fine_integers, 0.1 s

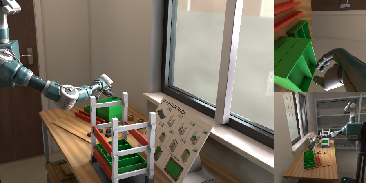R 630 208 168, 63 41 -65, -54 84 2, 17, tips 15 31 125, 23 63 126, 6 63 125, -10 40 66, -21 39 60. Base. Camera 393 -1628 776, 21 93 -30, 98 -21 2
62956,20767,16785,-6349,22143,3124,1726,1479,3051,12476,2336,6273,12563,625,6281,12517,-995,4047,6584,-2146,3886,5969,0,0,0

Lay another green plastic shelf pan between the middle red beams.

63171,21858,16140,-6782,21905,3115,1738,1552,2977,12471,2333,6268,12564,659,6322,12510,-997,4044,6589,-2082,3895,5912,-2,-1,-3
